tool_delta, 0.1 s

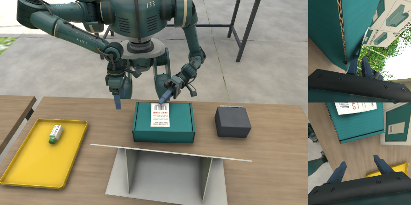R -156 598 586, -1 98 -21, -4 -21 -98, 82. L 14 627 595, -64 24 -73, -1 -96 -29, 13. Base. Camera 731, -2 72 69, 100 3 0

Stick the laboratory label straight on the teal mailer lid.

L500500500500500500500 B500500500
